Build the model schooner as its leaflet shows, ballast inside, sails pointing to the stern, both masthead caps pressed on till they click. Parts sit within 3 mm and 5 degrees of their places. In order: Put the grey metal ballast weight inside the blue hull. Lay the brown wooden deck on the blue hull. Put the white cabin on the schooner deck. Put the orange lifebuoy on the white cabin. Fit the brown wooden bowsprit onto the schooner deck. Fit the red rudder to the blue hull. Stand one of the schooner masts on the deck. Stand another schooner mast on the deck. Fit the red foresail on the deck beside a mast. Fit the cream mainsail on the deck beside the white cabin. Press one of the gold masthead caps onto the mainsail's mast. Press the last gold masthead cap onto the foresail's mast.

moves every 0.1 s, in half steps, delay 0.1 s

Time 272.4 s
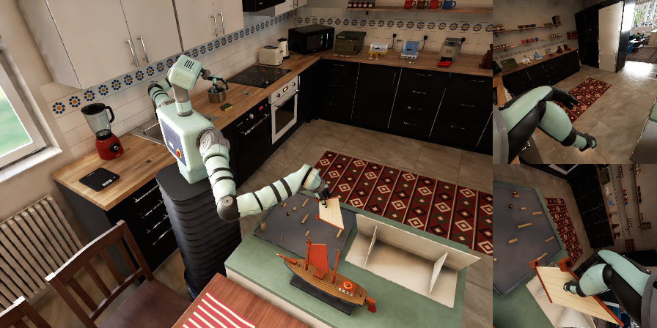C536 R565705454529592473551509586000t513532605i514542603m504541602e474677428 L446674689533582453418500443062t513498605i520423606m505423606e350661665

R518450409
R519450407
R519450407495500503500
R518450409
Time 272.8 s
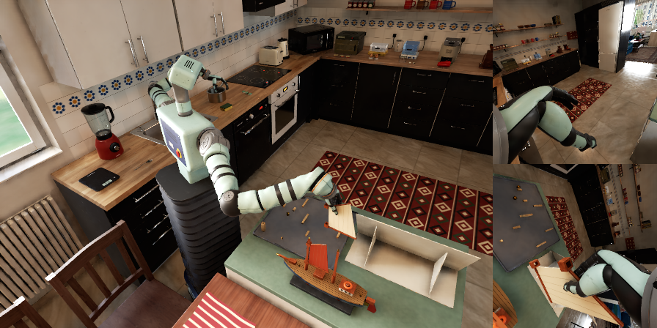C536 R569695433527592472550511586000t513532605i514542603m504541602e479670428 L446674689533582453418500443062t513498605i520423606m505423606e350661665

R519454413495500503500
R518460417
R514470427496502501500
R512482439496502501500
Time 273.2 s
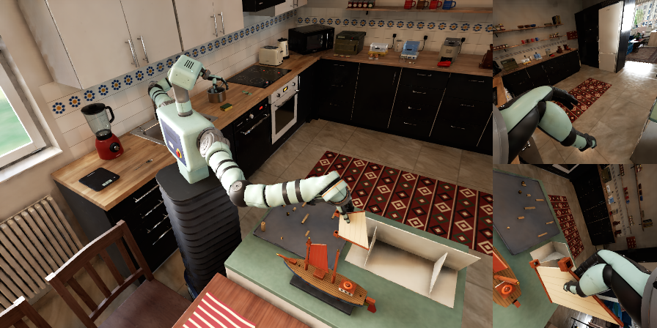C536 R572687417527592471549513586000t513532605i514542603m504541602e486664431 L446674689533582453418500443062t513498605i520423606m505423606e350661665

R509502461
R505518480496502501500
R501520492
R499514497497500501500
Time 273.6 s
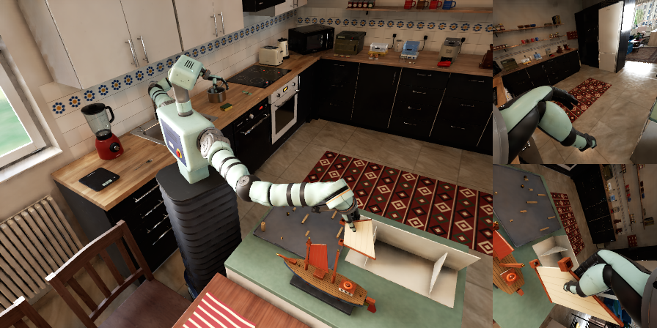C536 R574689410526591469549514586000t513532605i514542603m504541602e491662433 L447674689533582453418500443062t513498605i520423606m505423606e350661665

R497506501
hold
hold
hold
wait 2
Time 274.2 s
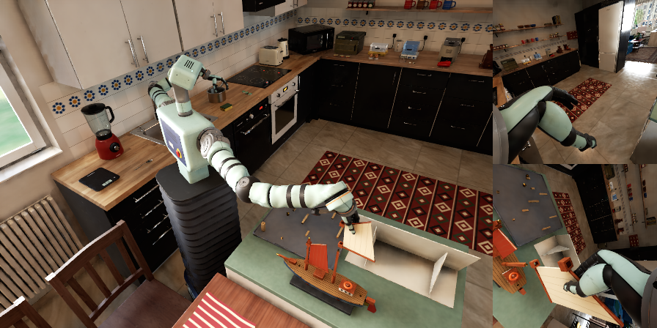C536 R574690410526591469549515586000t513532605i514542603m504541602e491662433 L446674689533582453418500443062t513498605i520423606m505423606e350661665

R499496504
hold
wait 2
R500498500499498502500
R500500500499494504500
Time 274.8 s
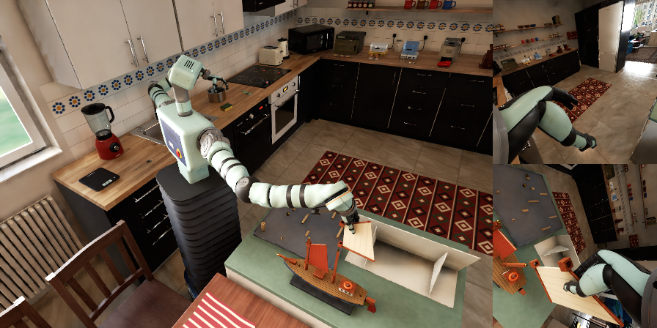C536 R574690410526591469549515586000t513532605i514542603m504541602e491662433 L446674689533582453418500443062t513498605i520423606m505423606e350661665

R502502501497492508500
R501504498495490509500
R500500500496492505500
R500500500499496504500
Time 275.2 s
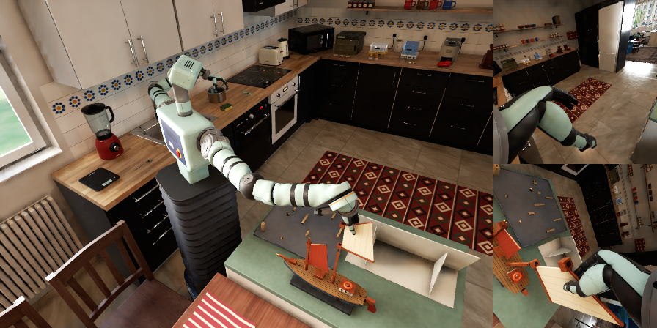C536 R574691409523592468543520588000t513532605i514542603m504541602e495660435 L446674689533582453418500443062t513498605i520423606m505423606e350661665

R500500500499498502500
R499500502
R497500501
hold
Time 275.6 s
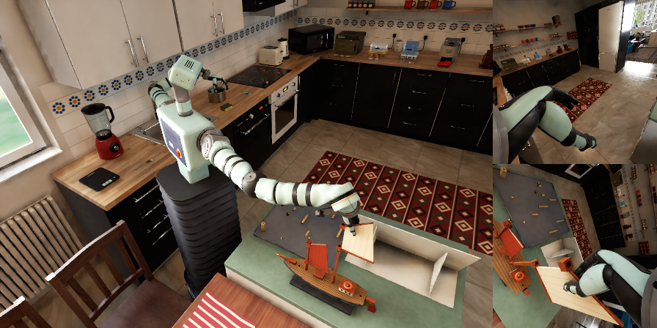C536 R574692409523592468541520589000t513532605i514542603m504541602e496660436 L446674689533582453418500443062t513498605i520423606m505423606e350661665

hold
hold
R498498499
hold
R498500499
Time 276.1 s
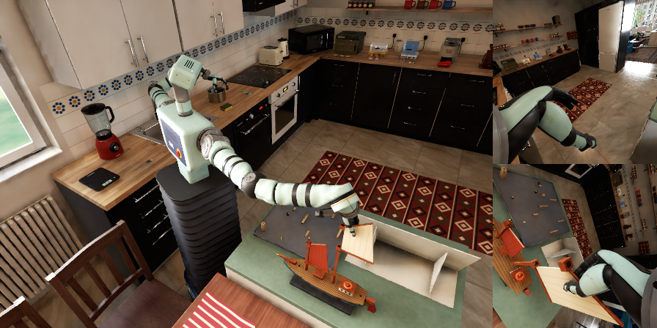C536 R574692409523592468541520589000t513532605i514542603m504541602e496660436 L446674689533582453418500443062t513498605i520423606m505423606e350661665

R499504502
R499506502
R497506501
R497506501
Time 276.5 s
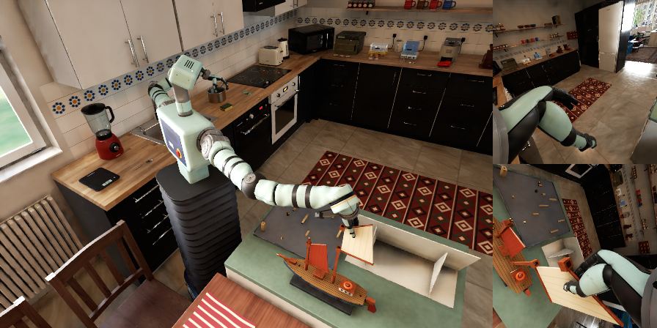C536 R574694409523592468541520589000t513532605i514542603m504541602e496662436 L446674689533582453418500443062t513498605i520423606m505423606e350661665

R500506500
R500506500
R499504502
hold
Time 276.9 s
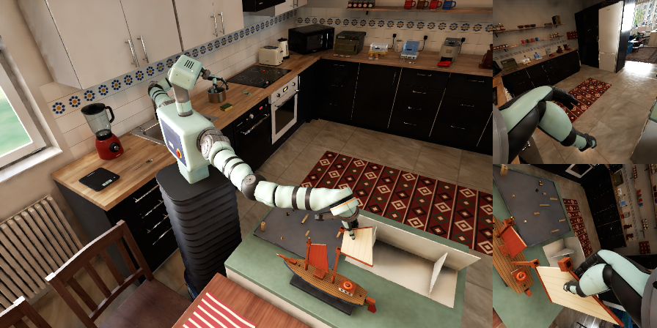C536 R574696409523592468541520589000t513532605i514542603m504541602e496663436 L446674689533582453418500443062t513498605i520423606m505423606e350661665

R497498501
hold
hold
R499502502
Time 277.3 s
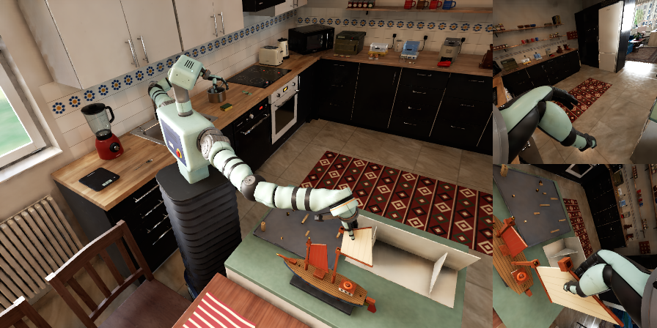C536 R574696409523592468541520589000t513532605i514542603m504541602e495663435 L446674689533582453418500443062t513498605i520423606m505423606e350661665

R499508502
R499518502498498499500
R499530502
R499542502
